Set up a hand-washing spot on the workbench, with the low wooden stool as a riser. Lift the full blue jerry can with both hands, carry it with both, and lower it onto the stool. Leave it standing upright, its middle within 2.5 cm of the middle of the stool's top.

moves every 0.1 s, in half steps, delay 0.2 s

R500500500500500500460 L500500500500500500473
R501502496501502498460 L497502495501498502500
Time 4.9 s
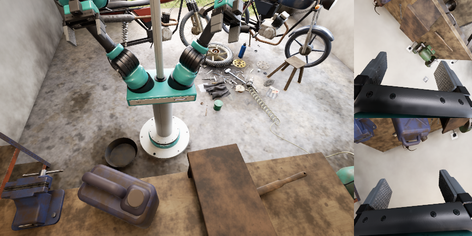C555 R428581385518553417598484511094 L543581393491563423576554536094

R503504488499506496460 L493506486505496505500
R505510474500512494463 L485512469509494513500
R508518463499518489500 L477520453513490520500
R514528446498524483500 L466530431520486528500
R516534432498528477500 L457536414524480533500
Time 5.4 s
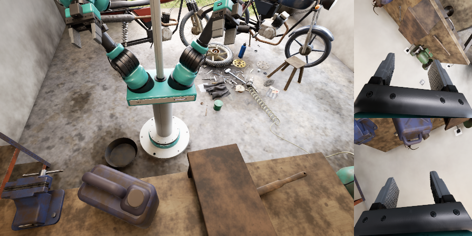C555 R429584380513551415598479503054 L540583387489567427569559543067

R519540422499530473500 L449540402525478538500
R520542416497532470500 L445544394526476542500
R522542417495532472500 L447544395526474542500
R520544416494532469500 L446542393526474542500
R520542416494532469500 L445542394526474542500
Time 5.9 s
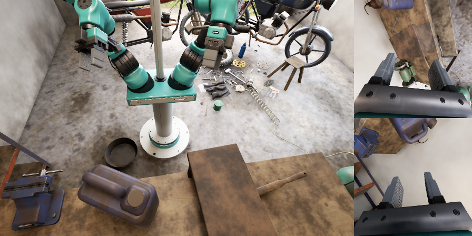C555 R435594359500548412587456476044 L526594360477577441533563570067

R520542416492532469500 L445542394526474542500
R521546414490530468500 L444544392526472544500
R520546416488530466500 L446542393524472543500
R520546416486530465500 L446540393524474542500
R520546416484528467500 L446540393524474543500
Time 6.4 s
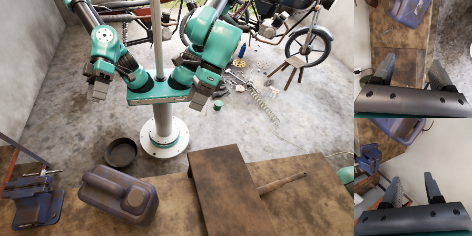C555 R440607336488543410560431459044 L511606331459578452489548587067

R518548416482528466500 L444542392524474543500
R518546416482528466500 L448540393524474543500
R518548416480526466500 L446542393524474543500
R519546422478524467500 L448540397522474543500
R515544427479522470500 L450536406518478540500
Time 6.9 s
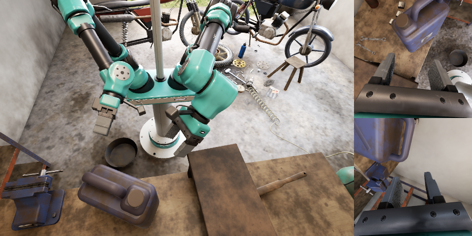C555 R445619313476533409523411461044 L496617301440568457454514588067

R514536438482518475500 L461528419516482535500
R511528449485514479500 L470522434511484528500
R509524459488512482500 L475518448508488523500
R505516472491508487500 L480512466506492516500
R505512483494504492500 L490510477504494509500
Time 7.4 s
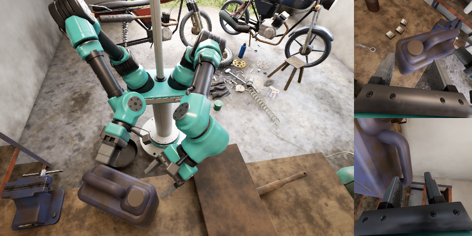C555 R449629296467525409496403475044 L485625281429554455440485578067

R502504492497502497500 L495502488500496506500
hold
R500500500 L500498500500500500500
hold
hold
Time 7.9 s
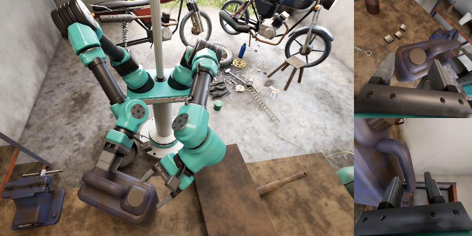C555 R449630294466524409492403477044 L483626277427551454438481576067

R498502499 L498504501
R495506497 L491508504
R489512489 L480518505
R480518480 L467528506
R477520469 L459534498
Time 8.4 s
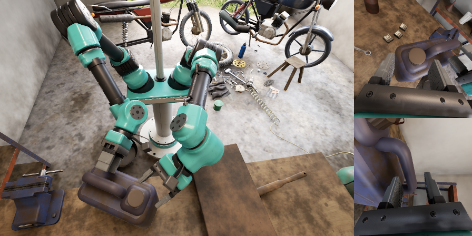C555 R448632293466524409492403477044 L481628278427551454438481576067

R479516463 L456532486
R485514463 L460530479
R488510468 L466524479
R492506477 L477516486
R494504484 L484510492
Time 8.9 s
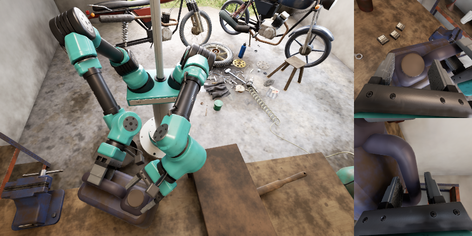C555 R443636284466524409492403477044 L470636275427551454438481576067

L493504496
R499500498 L499502498
R498500499500502500460 L500500500500500500460
R500500500500502500460 L500502500500500500460
R502500501500500500460 L499500502500500500460
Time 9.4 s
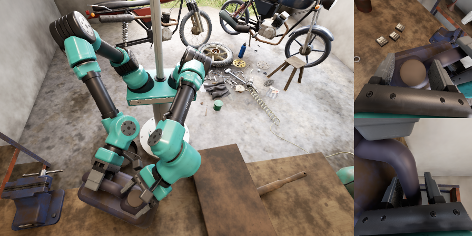C555 R442636281466524409492403477040 L468638273427551454438481576063

L495502503502500501460
L497502503502502501490
L498502501503502503490
L501506496503500503460
L501506496501500502490
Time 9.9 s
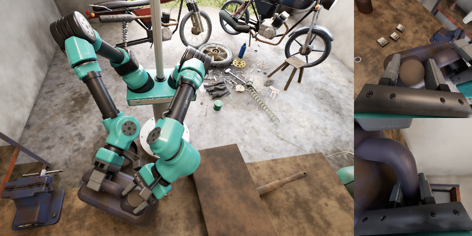C555 R443636281466524409492403478024 L468637274428551454438482577048

L501506496502500501490
R498494499 L501504496502500501490
R498484501
R498472501 L501496498
R498460506 L500484500
R496446514 L499470510
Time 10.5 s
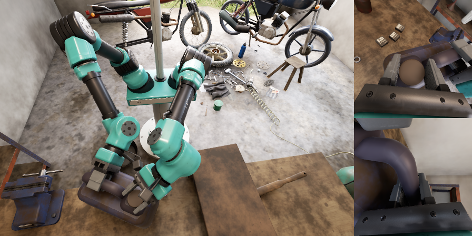C555 R443636281466524409492403478024 L468637273427552454439481577048

R498434524 L501456521
R499424529 L500456523
R500438525 L504464518
R500454516 L503478511
hold
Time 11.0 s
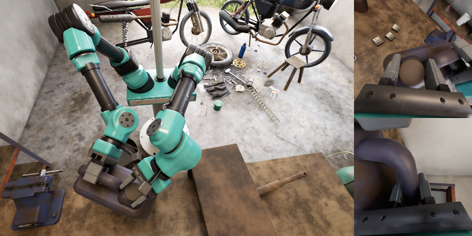C555 R442627286465523409496403477024 L467629278426551456439477576048

R498476506
R498476506500500492500
hold
hold
R498470508 L502490501
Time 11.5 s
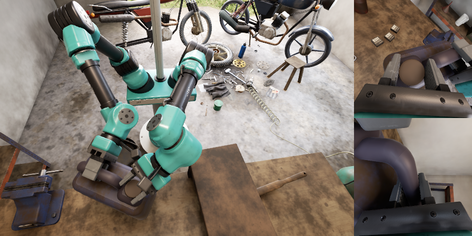C555 R442626286465523409495403477024 L468628278426551456439477576048

R499464510 L503476505
R498450516500498492500 L503462511495498497500
R499440520500496494500 L501450519495494497500
R495426526500490494500 L501436529494490498500
R496414530500484494500 L503426536494484498500
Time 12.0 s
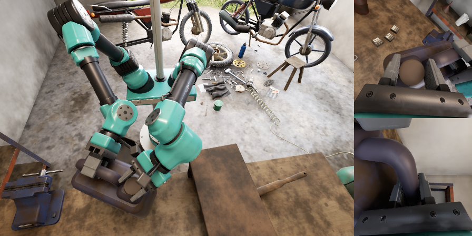C555 R442621288467523409494403477024 L467623281427552455438478575048

R501402533499480496500 L507414543496480499500
R507392535501480496500 L514404547496478499500
R520390534502480494500 L527402546495478497500
R537392531500480494500 L542404544495478497500
R556402523500480494500 L561414537495478497500
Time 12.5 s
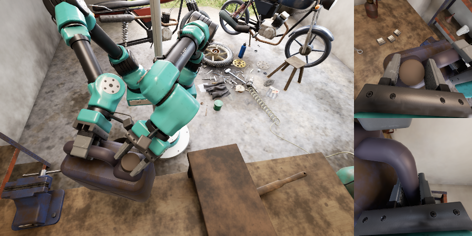C555 R443600295483524404498403476024 L470602292436552443426478563048

R572412517502480494500 L577422531494478498500
R584426512502482494500 L588436521495480497500
R594436506501482496500 L597448515497482497500
R601446500502482494500 L603458509495482497500
R604456498502484494500 L606468507495482497500
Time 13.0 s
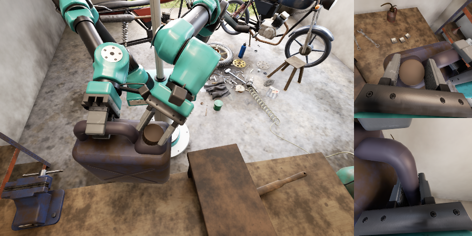C555 R464583297500524403502403476024 L490584299448552433415479549048

R606466499501484496500 L608480506497484497500
R606474499501486496500 L606488505497486497500
R604480497503486497500 L606492499497488497500
R604482490503488497500 L607494495497488497500
R604482482503488497500 L605494486497488497500
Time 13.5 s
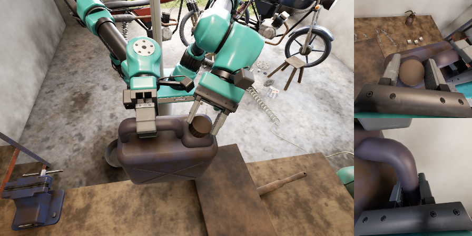C555 R492579294513523404505403477024 L519580300457552426410479538048

R600480475502488494500 L601492479497488495500
R595482469503490497500 L599496470499490498500
R592484464503492497500 L596498465497492497500
R587488461501492496500 L591502462497492497500
R576494462501492496500 L580508463497492495500
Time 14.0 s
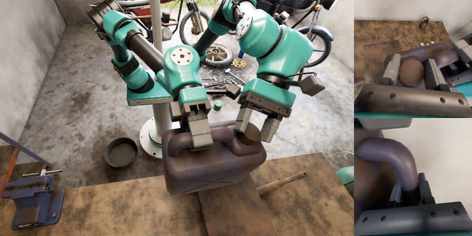C555 R520579285521524405507403477024 L545581293463552423407478530048

R558498470 L563512467497494495500
R541500478503498497500 L546516475499496498500
R523500490501498496500 L529514485
R506500500 L514514493
R497500505 L504512499
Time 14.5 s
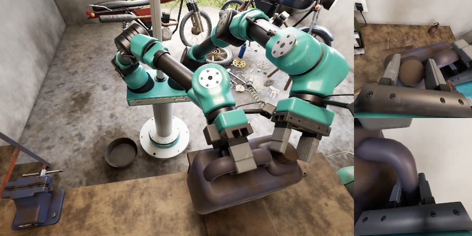C555 R536584276526523406508403478024 L561585285467552421406479526048

R494500509 L499512504499498498500
R493498511 L501510504
R494500509 L501512502
R497500505 L502512499
hold
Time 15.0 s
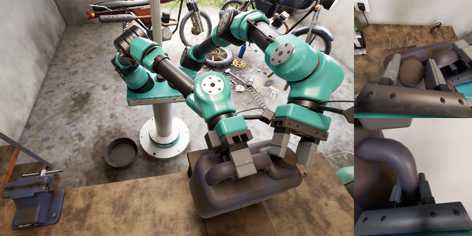C555 R536587276526522406506402479024 L561588285468551420405481526048

R497498503
hold
R499486504500500500500 L501496502500500500500
hold
R499486504
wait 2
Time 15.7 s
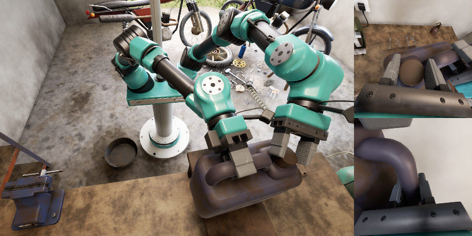C555 R536587276526521406506402479024 L561588285468551420405480526048

R499486504500500500500 L499494502500500500500
hold
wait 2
R499500504502500501520 L499500502498500499519
hold
L499502502
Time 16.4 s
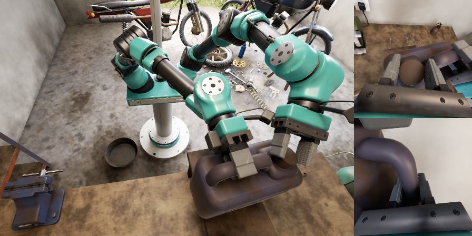C555 R536587275527521406506402480024 L561588285468551420405480525048

hold
R501514498
R497512503504502501500 L501502502502502499500
R494506515506502500500 L504500509
R491496535 L509488521
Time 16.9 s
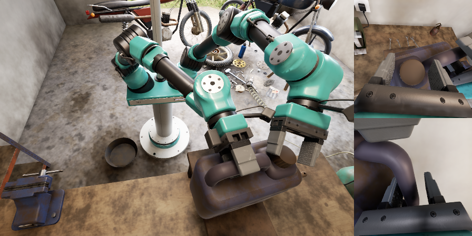C555 R536587276526522406507402479044 L561588285468550420405480525067

R484486554502500501500 L514476535
R479482571 L517470546
R478480583502500501540 L521466553
R477478587502500501540 L521464555
R479480581500500500540 L520466551500500500527
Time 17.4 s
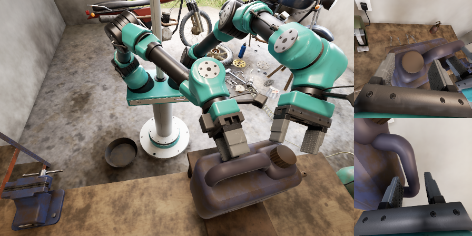C555 R532584290526524406506403477044 L565583294468551420405481526067

R479482571500500500540 L517470546
R483486556502500501533 L515478537
R490490537 L508486523
R494494521 L505490512
R498500508 L503496505
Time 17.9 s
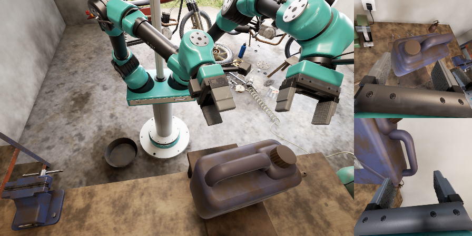C555 R527579309526524406506403477084 L570575306468551420405481526090

R499500502
hold
hold
hold
hold
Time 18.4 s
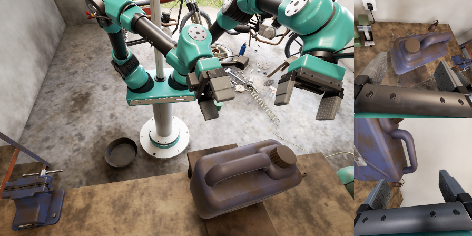C555 R526579311526524406506403476094 L570574307468551420405481526094

R500500500
hold
hold
hold
hold
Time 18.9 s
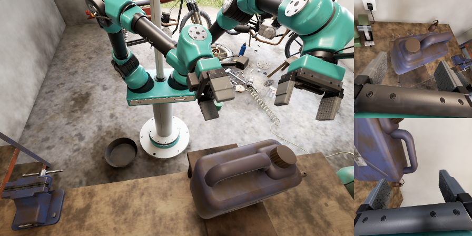C555 R526579311526524406506403476094 L570574307468551420405481526094

done
